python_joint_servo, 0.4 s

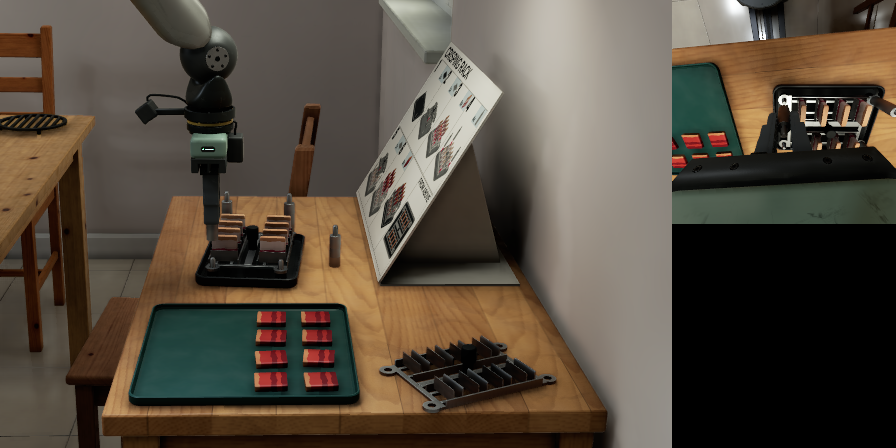R joints 1 32 15 111 -13 39 22, 511 92 104, 0 0 -100, 0 100 0, 15. Torso joints 581. Base. Camera 600 -1338 564, 6 95 -31, 100 -5 2
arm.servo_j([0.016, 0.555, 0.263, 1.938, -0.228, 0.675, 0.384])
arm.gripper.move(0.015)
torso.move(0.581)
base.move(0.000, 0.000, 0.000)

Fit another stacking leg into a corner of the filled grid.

arm.servo_j([0.013, 0.615, 0.260, 1.947, -0.268, 0.612, 0.419])
arm.gripper.move(0.000)
